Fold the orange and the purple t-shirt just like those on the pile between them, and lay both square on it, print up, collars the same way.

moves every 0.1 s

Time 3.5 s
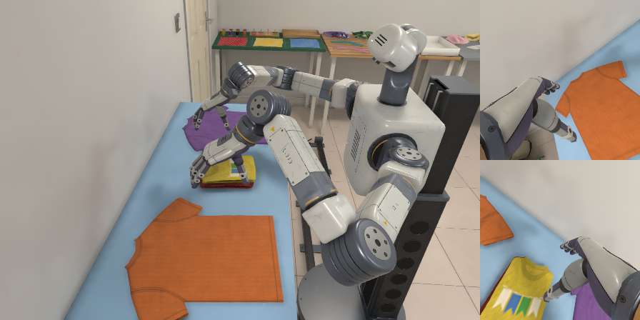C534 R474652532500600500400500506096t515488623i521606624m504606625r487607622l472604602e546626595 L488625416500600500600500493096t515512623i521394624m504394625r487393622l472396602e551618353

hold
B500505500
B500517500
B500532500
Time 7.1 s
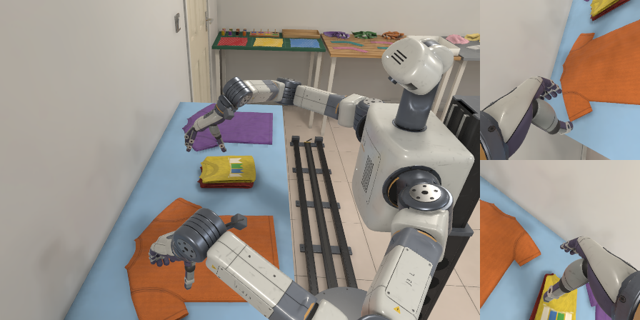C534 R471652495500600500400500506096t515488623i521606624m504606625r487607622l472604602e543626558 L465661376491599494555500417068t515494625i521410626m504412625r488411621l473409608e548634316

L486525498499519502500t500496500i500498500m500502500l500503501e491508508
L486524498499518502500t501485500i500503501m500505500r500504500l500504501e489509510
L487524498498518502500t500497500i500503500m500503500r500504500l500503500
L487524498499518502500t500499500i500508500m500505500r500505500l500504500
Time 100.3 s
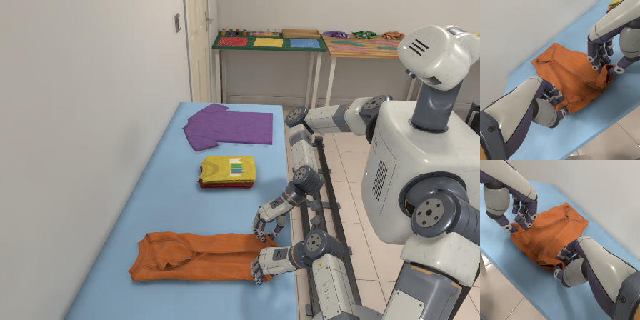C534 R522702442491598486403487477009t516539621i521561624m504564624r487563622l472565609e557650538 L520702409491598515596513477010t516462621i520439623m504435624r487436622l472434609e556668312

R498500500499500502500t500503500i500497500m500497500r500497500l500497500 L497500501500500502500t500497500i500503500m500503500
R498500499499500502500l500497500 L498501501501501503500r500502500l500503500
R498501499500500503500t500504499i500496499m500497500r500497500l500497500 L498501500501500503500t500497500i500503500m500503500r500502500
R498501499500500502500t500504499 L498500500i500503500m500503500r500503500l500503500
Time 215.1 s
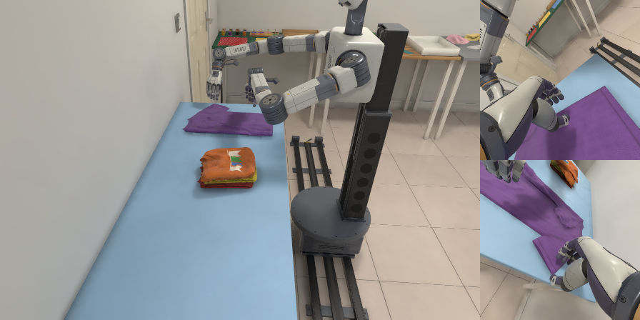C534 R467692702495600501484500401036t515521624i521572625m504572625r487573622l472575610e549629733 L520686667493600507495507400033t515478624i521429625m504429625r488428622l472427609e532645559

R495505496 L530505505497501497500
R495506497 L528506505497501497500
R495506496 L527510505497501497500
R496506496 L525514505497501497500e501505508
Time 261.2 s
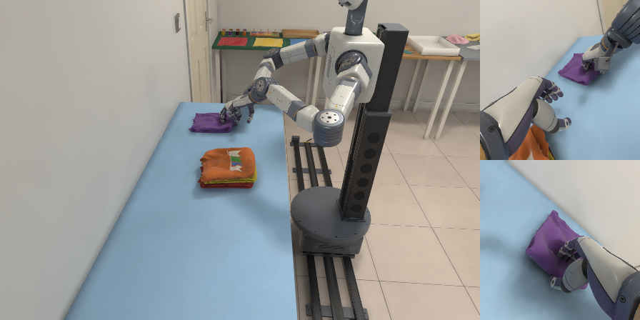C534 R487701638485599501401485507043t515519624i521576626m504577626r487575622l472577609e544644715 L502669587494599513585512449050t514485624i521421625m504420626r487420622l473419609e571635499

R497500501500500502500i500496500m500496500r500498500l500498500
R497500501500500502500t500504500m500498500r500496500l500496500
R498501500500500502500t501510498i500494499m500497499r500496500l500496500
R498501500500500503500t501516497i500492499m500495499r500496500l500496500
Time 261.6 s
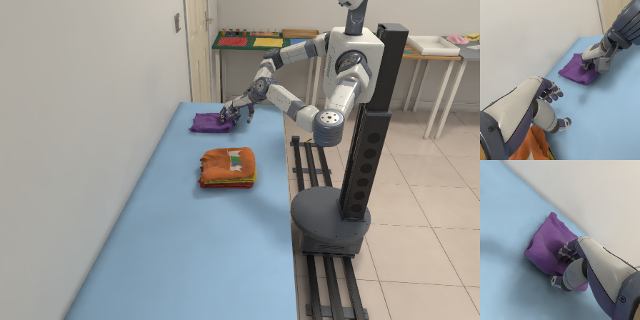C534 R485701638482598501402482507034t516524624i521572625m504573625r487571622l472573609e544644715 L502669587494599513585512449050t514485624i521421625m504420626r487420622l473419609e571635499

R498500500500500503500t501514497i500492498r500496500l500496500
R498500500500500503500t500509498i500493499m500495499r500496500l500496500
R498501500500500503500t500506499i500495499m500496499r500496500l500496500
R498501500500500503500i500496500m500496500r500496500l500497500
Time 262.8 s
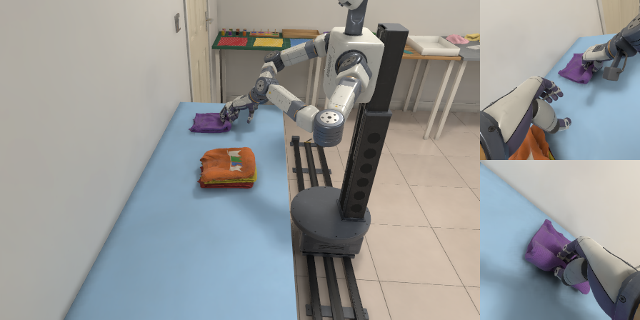C534 R483701638465594502407465506003t516542621i521559624m504561624r487559622l473560609e546648715 L502669587494599513585512449050t514485624i521421625m504420626r487420622l473419609e571635499

Rt500505498m500497499
R500500500t500506498i499494498m500497499r500498500l500498500
Rm500497499r500498500l500498500
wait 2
Ri500494498
hold
R499501501
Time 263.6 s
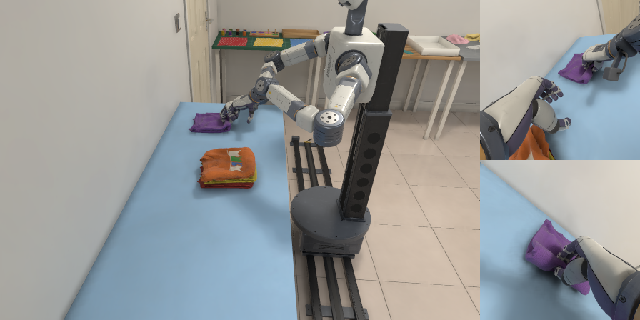C534 R483701638465594502407465506002t516542622i520558624m504559624r487556622l472557609e546648715 L502669587494599513585512449050t514485624i521421625m504420626r487420622l473419609e571635499

Rt501507498
hold
Rm501497499
Ri500493498r501498499
Rl500499500
Rm500496499
hold
Rt500508497
Ri500492498
hold
Rr500498500
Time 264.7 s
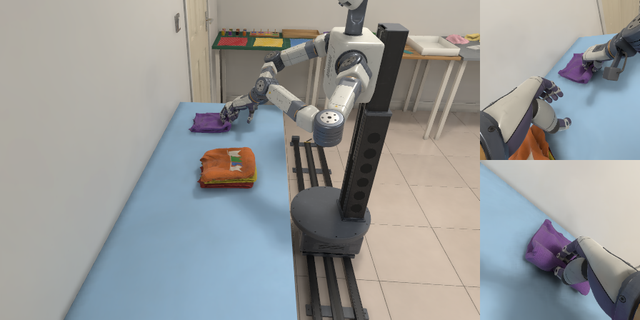C534 R482701639465594502407465506001t516542622i521558625m504558625r488555622l472556609e546648715 L502669587494599513585512449050t514485624i521421625m504420626r487420622l473419609e571635499

R500499500m500496498l500499500
R500498500
R499496500500500499500t500509497
R499494500500500498500m500496499e497493501
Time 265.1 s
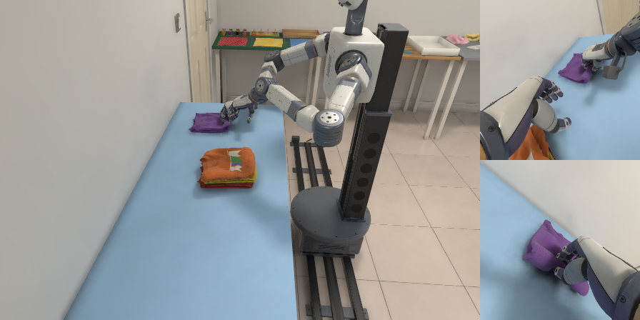C534 R482700639465594502406465506001t516542622i521558625m504558625r488554622l472555609e546647715 L502669587494599513585512449050t514485624i521421625m504420626r487420622l473419609e571635499

R498491500500500498500e496491500
R498489500500500497500i499492497r500499500
R497487500500500497500
R497485500500500496500r500499500l500499500
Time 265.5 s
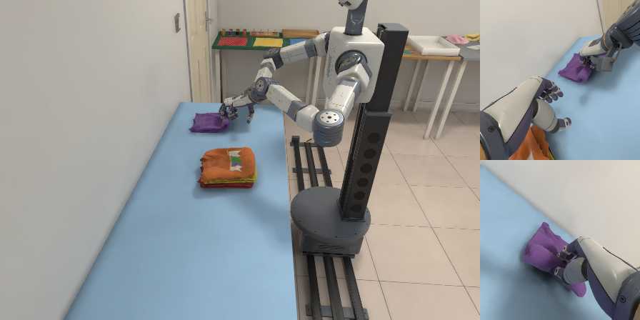C534 R481695639469595502405469506001t516542622i521558625m504558625r488553622l472555609e544644716 L502669587494599513585512449050t514485624i521421625m504420626r487420622l473419609e571635499

R496482500500500496500
R496480500500500495500
R495479500499500494500
R494478501499500494500e494484500
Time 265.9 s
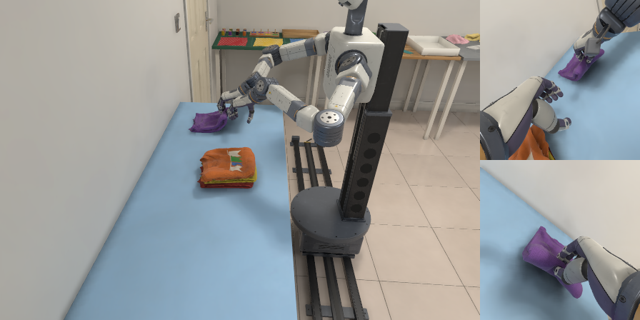C534 R480687639477597501403477506001t516542622i521558625m504558625r488553622l472554609e543639716 L502669587494599513585512449050t514485624i521421625m504420626r487420622l473419609e571635499

R493477501500500495500t501510496m500496498e494482500
R494477501500500495500
R494477500500500494500
R494478500500500494500
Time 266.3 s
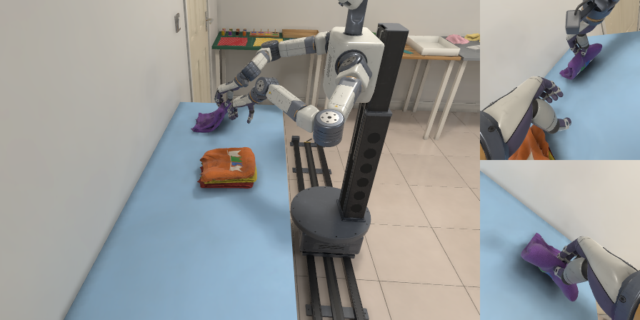C534 R478678639484599501401484507001t516542622i521558625m503558625r488553622l472554609e540633716 L502669587494599513585512449050t514485624i521421625m504420626r487420622l473419609e571635499

R495478500500500495500
R496478501500500496500
R496477501499500496500
R496477500499500496500e496486497
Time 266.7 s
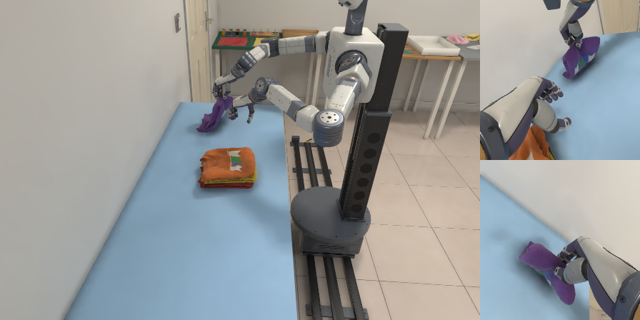C534 R476669639491600500401491507001t516542622i521558625m503557625r488553622l472554609e539628715 L502669587494599513585512449050t514485624i521421625m504420626r487420622l473419609e571635499

R496477500500500496500e496484497
R497478500500500497500e497486498
R498478500500500497500e497486497
R499478500500500497500
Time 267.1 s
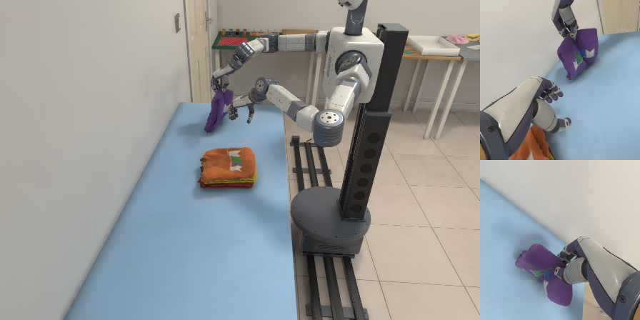C534 R475659639495600500400495507001t516542622i521558625m503557625r488553622l472554609e538622714 L502669587494599513585512449050t514485624i521421625m504420626r487420622l473419609e571635499

R499477500500500497500
R500478500
R501477500500500499500
R502479500500500498500
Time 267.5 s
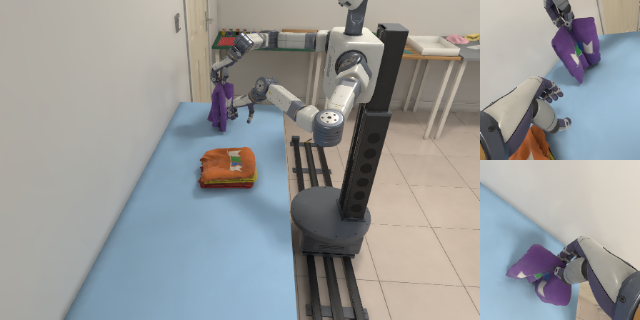C534 R475650639498600500400498506001t516542622i521558625m503557625r488553622l472554609e537617713 L502669587494599513585512449050t514485624i521421625m504420626r487420622l473419609e571635499

R502478500
R502480500
R502483500500500499500
R503486500
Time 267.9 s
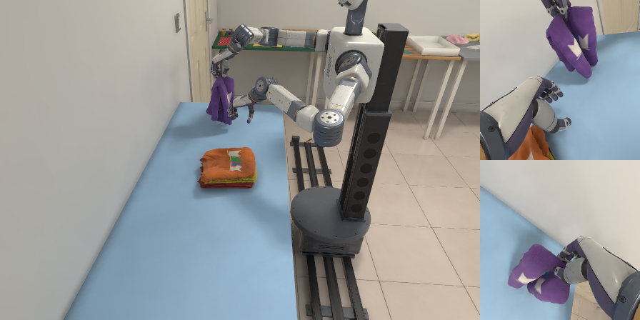C534 R476643639500600500400500507001t516542622i521558625m503557625r488553622l472554609e536613712 L502669587494599513585512449050t514485624i521421625m504420626r487420622l473419609e571635499

R502490500
R502492500
hold
hold
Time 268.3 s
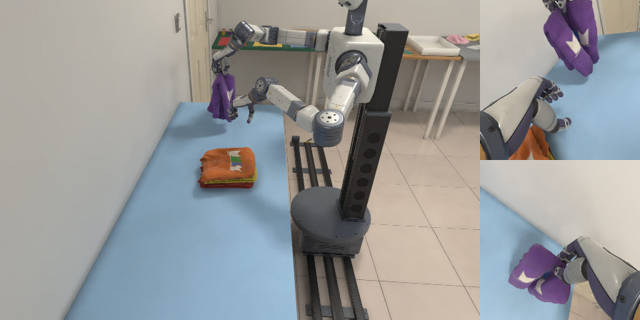C534 R477640639500600500400500507001t516542622i521558625m503557625r488553622l472554609e536612712 L502669587494599513585512449050t514485624i521421625m504420626r487420622l473419609e571635499

hold
hold
hold
hold
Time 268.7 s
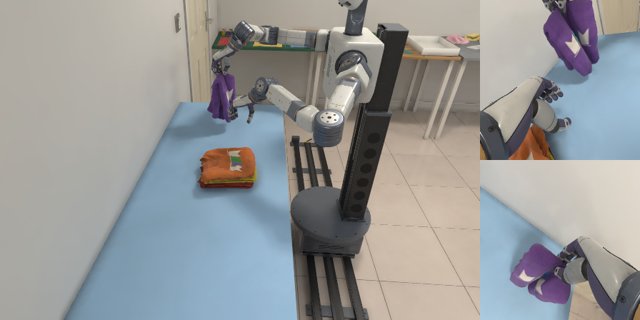C534 R477640639500600500400500507001t516542622i521558625m503557625r488553622l472554609e536612712 L502669587494599513585512449050t514485624i521421625m504420626r487420622l473419609e571635499

hold
hold
hold
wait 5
R500499500500498500500
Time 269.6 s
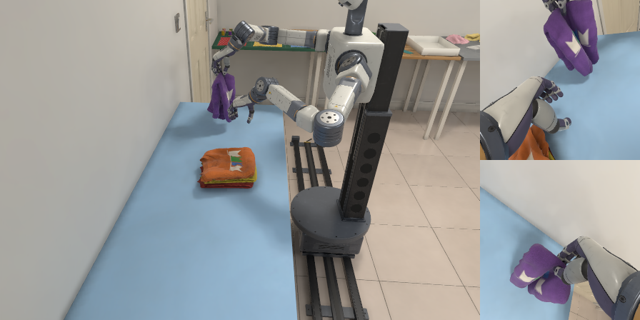C534 R477640639500600500400500506001t516542622i521558625m503557625r488553622l472554609e536612712 L502669587494599513585512449050t514485624i521421625m504420626r487420622l473419609e571635499

R500499500500496500500
R501499500500494500500
R501499500500492500500e503499507
R501498500500489499500
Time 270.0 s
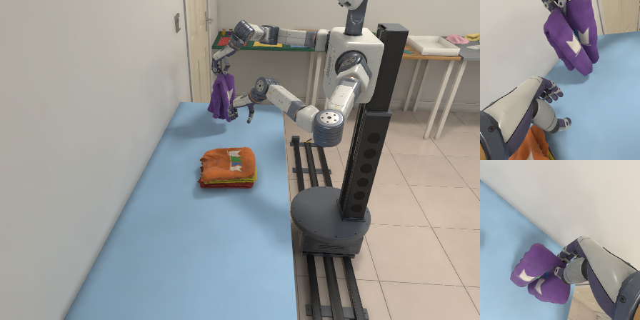C534 R477640639500600500400500497001t516542622i521558625m503557625r488553622l472554609e537612713 L502669587494599513585512449050t514485624i521421625m504420626r487420622l473419609e571635499

R501498501500487499500
R501497500500484499500
R501498500500482499500
R501498501500482499500
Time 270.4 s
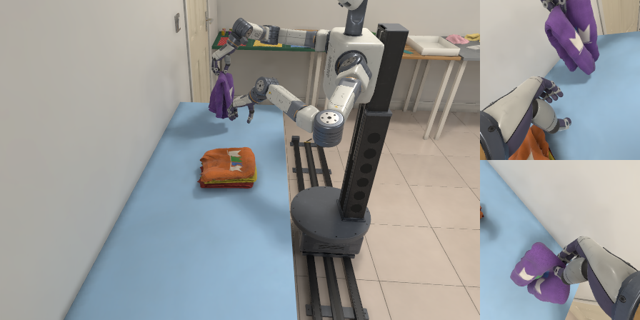C534 R478639639501600501404502474001t516542622i521558625m503557625r488553622l472554609e538613716 L502669587494599513585512449050t514485624i521421625m504420626r487420622l473419609e571635499

R501498501500482499500
R502498500500481499500
R502498500500481499500e503499507
R501498500500482499500
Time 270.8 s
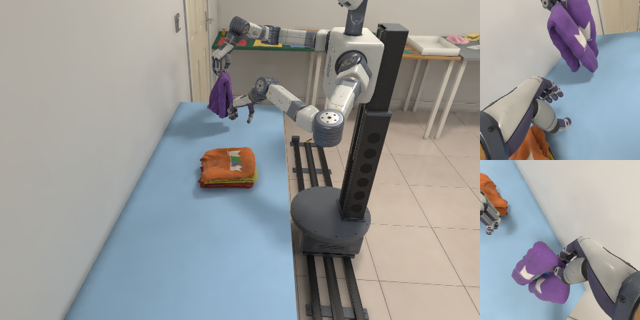C534 R478638640502600501414503449001t517542622i521558625m503557625r488553622l472554609e539614719 L502669587494599513585512449050t514485624i521421625m504420626r487420622l473419609e571635499

R501498501500482499500
R501499500501482499500
R500498500501482499500
R501498499501481499500
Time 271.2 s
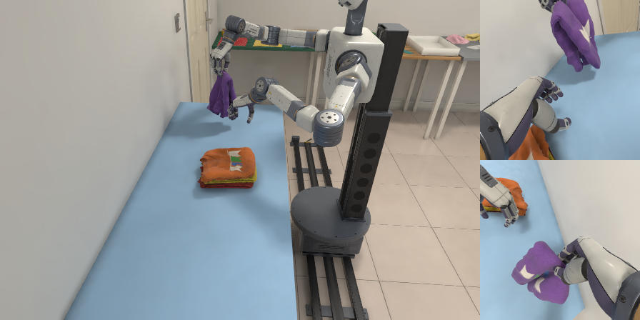C534 R479637640503600503430505429001t517542622i521558625m503557625r488553622l472554609e539614719 L502669587494599513585512449050t514485624i521421625m504420626r487420622l473419609e571635499

R501498500501481499500
R501499500502481499500
R500499501502482499500
R501499500502482499500
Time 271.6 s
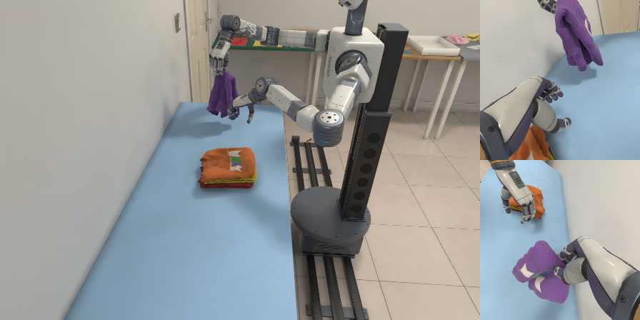C534 R479637640503600507451507413001t517542622i521558625m503557625r488553622l472554609e538615717 L502669587494599513585512449050t514485624i521421625m504420626r487420622l473419609e571635499

R501499500502482499500
R501499500502482499500
R500499500503481499500
R501499500503481499500
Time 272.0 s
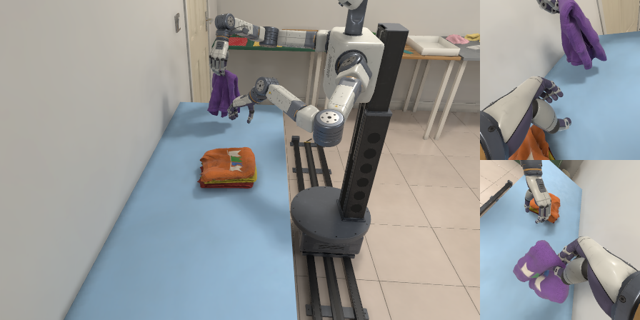C534 R479637640502599511476511404001t517542622i521558625m503557625r488553622l472554609e536614712 L502669587494599513585512449050t514485624i521421625m504420626r487420622l473419609e571635499

R501499500503482499500
R501499500503482499500
R500499500503482500500
R500499500504481500500
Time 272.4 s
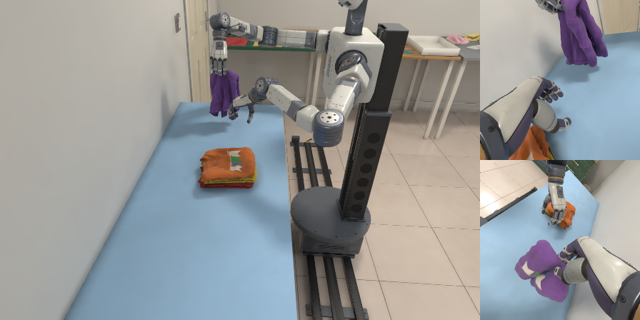C534 R479636640500599515498515401001t517542622i521558625m503557625r488553622l472554609e535613706 L502669587494599513585512449050t514485624i521421625m504420626r487420622l473419609e571635499

R501499500504481500500
R501499500504481501500
R501500500504482501500e498492486
R501500500504482501500
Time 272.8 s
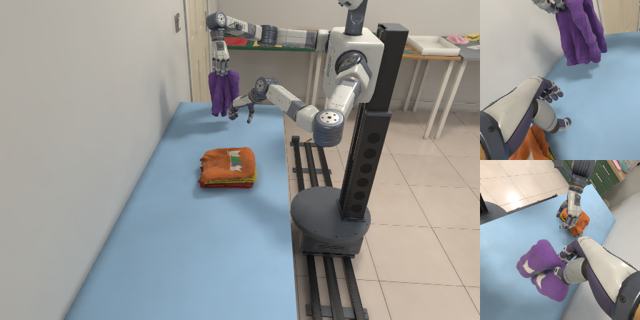C534 R479636641494598520527521406001t517542622i521558625m503557625r488553622l472554609e533610699 L502669587494599513585512449050t514485624i521421625m504420626r487420622l473419609e571635499

R501500501503482501500
R501499500503481501500
R501500500503481502500
R500500500503482502500e500489490
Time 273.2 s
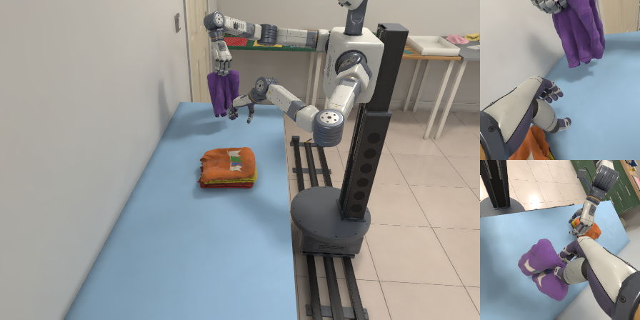C534 R480636641486597521551525418001t517542622i521558625m503557625r488553622l472554609e532607694 L502669587494599513585512449050t514485624i521421625m504420626r487420622l473419609e571635499

R500501501503482502500
R499500501503482502500e501488491
R498501501503482503500
R497501501503482503500
